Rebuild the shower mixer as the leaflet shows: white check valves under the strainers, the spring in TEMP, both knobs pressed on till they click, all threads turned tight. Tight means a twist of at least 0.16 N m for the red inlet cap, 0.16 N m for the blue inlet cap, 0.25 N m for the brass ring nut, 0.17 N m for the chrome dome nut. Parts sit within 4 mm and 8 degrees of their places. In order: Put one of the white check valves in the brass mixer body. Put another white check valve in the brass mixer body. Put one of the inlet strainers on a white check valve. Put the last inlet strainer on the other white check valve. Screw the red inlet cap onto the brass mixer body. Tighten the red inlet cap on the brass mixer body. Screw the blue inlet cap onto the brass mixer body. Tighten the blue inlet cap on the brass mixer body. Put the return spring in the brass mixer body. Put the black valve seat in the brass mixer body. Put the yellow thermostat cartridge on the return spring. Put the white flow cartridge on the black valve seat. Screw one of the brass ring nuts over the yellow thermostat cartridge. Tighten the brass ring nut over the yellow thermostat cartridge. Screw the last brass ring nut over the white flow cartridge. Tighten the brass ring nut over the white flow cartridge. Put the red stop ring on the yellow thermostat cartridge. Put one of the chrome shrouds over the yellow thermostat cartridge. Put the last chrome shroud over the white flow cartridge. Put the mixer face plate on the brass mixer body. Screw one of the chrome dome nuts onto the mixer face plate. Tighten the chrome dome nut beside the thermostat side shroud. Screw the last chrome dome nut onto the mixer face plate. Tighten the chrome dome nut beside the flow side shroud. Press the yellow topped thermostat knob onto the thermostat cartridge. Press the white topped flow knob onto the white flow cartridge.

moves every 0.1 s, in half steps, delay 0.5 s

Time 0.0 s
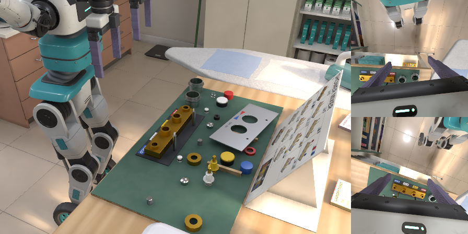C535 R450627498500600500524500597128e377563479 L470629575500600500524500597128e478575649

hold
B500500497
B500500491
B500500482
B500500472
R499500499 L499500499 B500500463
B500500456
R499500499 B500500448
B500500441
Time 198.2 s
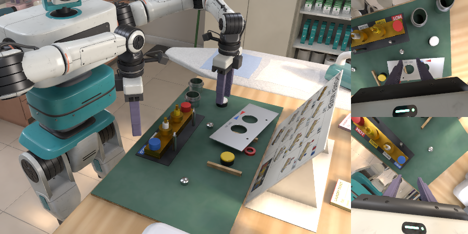C535 R472652448501600500535500406056e419581394 L545664503499600501552500585047e527596575

R461500439499392501500 L541534427499504499500
R460500440499392501500 L537532431499506499500
R461502441500392500500 L532530440
R464502444500392500500e441518488 L527524452499504499500
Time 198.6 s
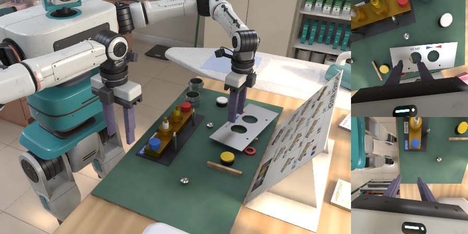C535 R463650435500600501592500462056e406587386 L554671486499600501555500584047e530596556

R470504455499392501500 L518514473
R480502469499400501500
R489502485499438501500
R497500495499478501500
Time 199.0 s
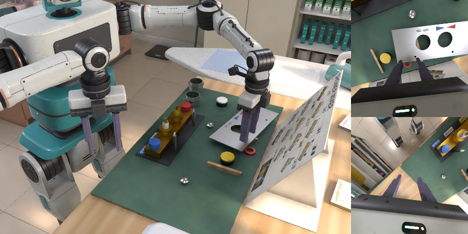C535 R454650421501600500591499542056e392594381 L562678471499600501558500582047e530602537

hold
R500500500
L500502500
L500512500
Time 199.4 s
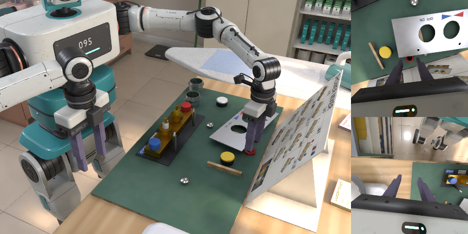C535 R450651414500600500545500589056e384597379 L564680467499600500559500581047e529603533

L499522501499500499500
L499524501
L499522501
L500522500
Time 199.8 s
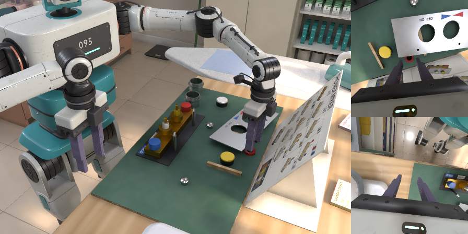C535 R450651414500600500543500590056e384597379 L564680467499600500559500581047e529603533

L500522500
L500514500
hold
hold
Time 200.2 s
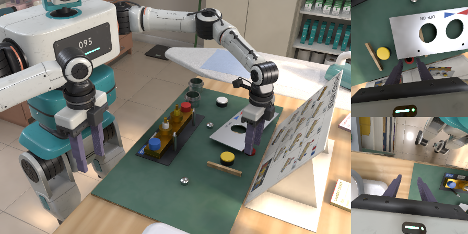C535 R450651414500600500544500590056e384597379 L564685468500600500559500581047e529606534

L500500500501500499460
L500500500501500499460
L500500500500500500460
hold
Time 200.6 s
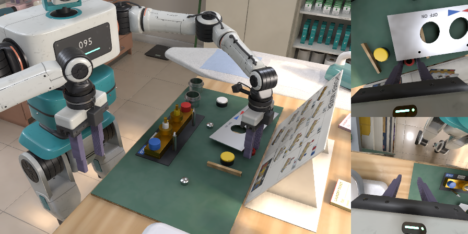C535 R450651414500600500544500590056e385597379 L563688468500600500559500581047e529607533

L500500500500500500465
hold
hold
hold
hold
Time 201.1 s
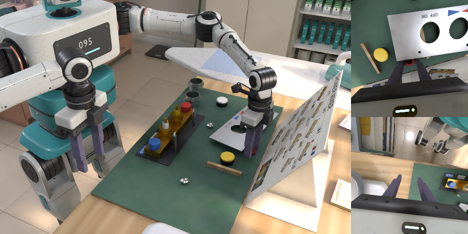C535 R450651414500600500544500590056e385597379 L564688468500600500559500581035e529607533

hold
L508498494
L513496488
L511496491
L507490495500500500500
L503472497e498482496
L495452503e502468510
L463442521500496500500e511462545
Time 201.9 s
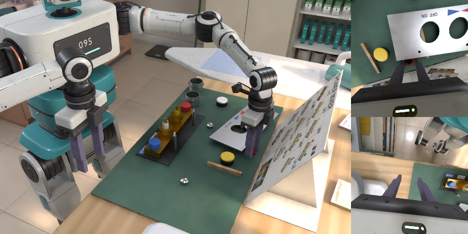C535 R450651414500600500544500590056e385597379 L565688467500600500559500581035e528608531

L433446539500494500500e513458579
L414450552501494501500e509460583
L404456557502492504500e503470583
L398462557500492503500e499474579
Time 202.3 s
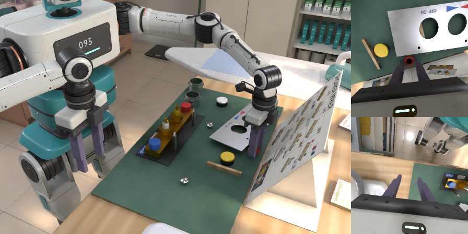C535 R450651414500600500544500590056e385597379 L566683466500600500559500581035e528604531

L397466558500492503500e494476573
L396470560502492504500
L393474560503492503500
L394476559503492503500
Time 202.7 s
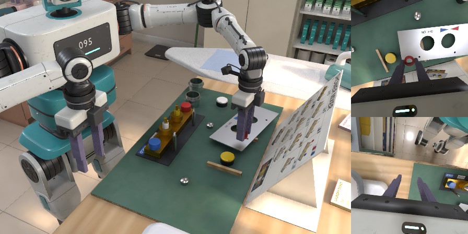C535 R450651414500600500544500590056e384597379 L551672474501600500555499583035e530596549

L397478558502492504500
L408488552500492503500e488486535
L425500543501492501500e491488522
L456502525
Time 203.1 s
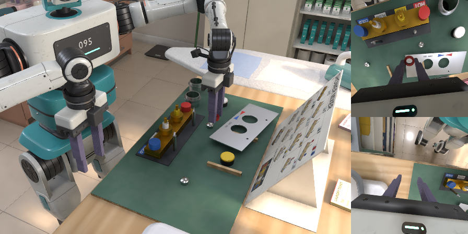C535 R449651414500600500544500590056e384597379 L528664487501600499550500587035e529592564

L485500508
hold
hold
L500508500
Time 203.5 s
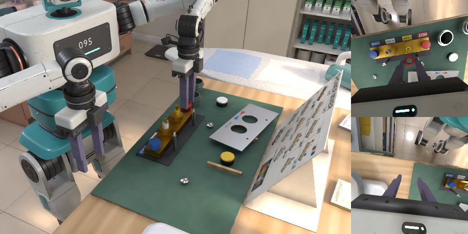C535 R450651414500600500544500590056e385597379 L508661499501600499545500589035e526589572

L500518500
L500528500
L500536500
L499540499
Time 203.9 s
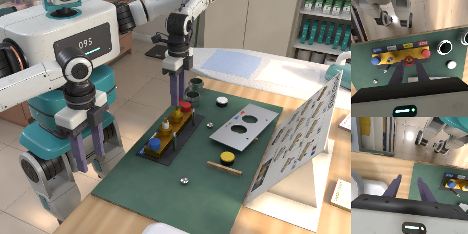C535 R450651414500600500544500590056e385597379 L504661501500600500544500590035e526589572

L500536500
L500528500
L500518500
hold
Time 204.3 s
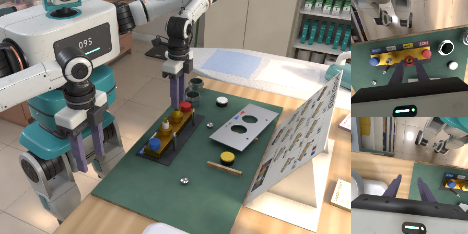C535 R450651414500600500544500590056e385597379 L504666501500600500544500590035e527592572

L500502500
hold
hold
L500500500500500500531
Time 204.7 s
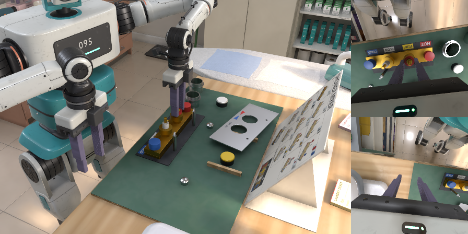C535 R450651414500600500544500590056e385597379 L504673501500600500544500590035e528595571

hold
hold
hold
hold
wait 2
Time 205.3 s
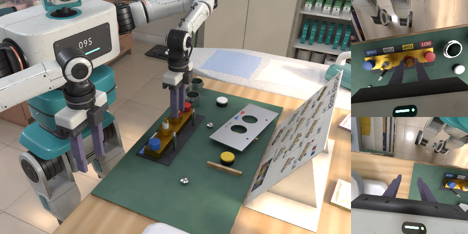C535 R450651414500600500544500590056e385597379 L504673501500600500544500590035e528595571

hold
L500458500
L503422508
L512438543
L522474581
L530496602
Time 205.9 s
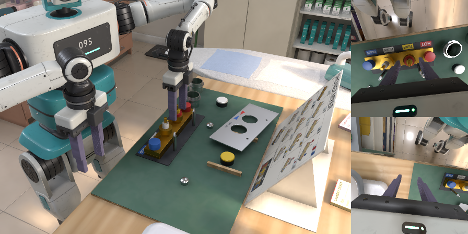C535 R450651414500600500544500590056e385597379 L504673501500600500544500590066e528595571

L530506607
L532514609
L532520609
L532524609
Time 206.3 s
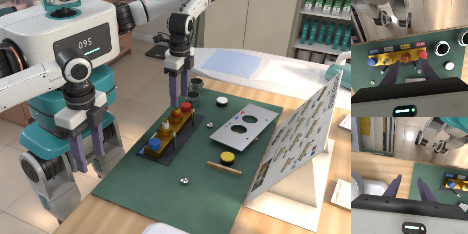C535 R449651414500600500544500590056e384597379 L506662510501600500544500590066e523594583

L530526607e404558572
L530530607
L531534603
L526534591
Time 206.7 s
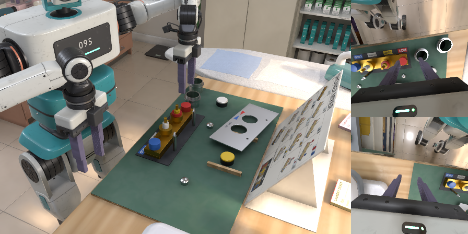C535 R450651414500600500544500590056e384597379 L513664533500600499544501590066e507605608

L520528571503498500500
L512516540
L504504514
hold
